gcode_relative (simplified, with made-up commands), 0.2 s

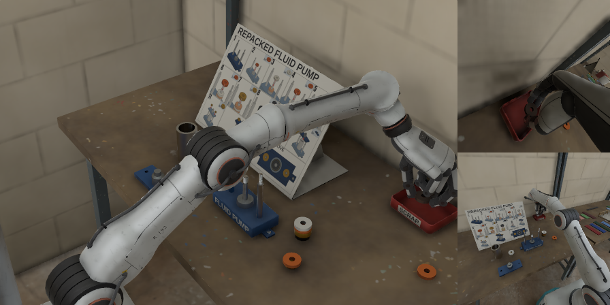R 869 -74 59, 2 -2 -100, 56 -83 3, 31, tips 21 39 177, 34 90 178, 9 91 177, -14 61 80, -31 59 72. Base. Camera -153 -884 1104, 41 68 -60, 86 -52 0

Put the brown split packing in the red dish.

G91 G1 X-0.3 Y0.0 Z-1.0 A0.0 B0.0 C0.0 S15.7
